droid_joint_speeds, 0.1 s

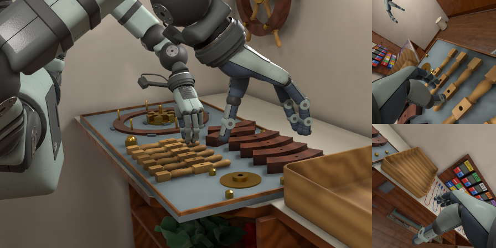R joints 170 65 45 95 83 -19 -68, 441 -411 240, 0 1 -100, 100 7 0, 81, tips 13 -10 103, 18 89 104, 3 90 105, -11 90 102. L joints 157 13 -4 122 -30 -27 -70, 410 137 72, -1 1 -100, -23 97 1, 23, tips 13 -21 104, 20 -58 106, 5 -57 105, -8 -34 56. Torso joints 627. Base. Camera 267 -1051 438, 11 96 -27, 99 -14 -7

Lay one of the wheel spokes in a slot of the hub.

[0.00, 0.00, 0.00, 0.01, 0.00, 0.00, 0.01, 0.00, 0.000, 0.000, 0.000, 0.000, 0.000, 0.000, 0.000, 0.000, 0.000, 0.000, 0.000, 0.000, -0.20, -0.37, 0.57, -0.10, 0.09, 0.42, 0.55, 0.70, 0.000, 0.000, 0.000, 0.000, 0.000, 0.000, 0.000, 0.000, 0.000, 0.000, 0.000, 0.000, 0.000, 0.000, 0.000, 0.00]
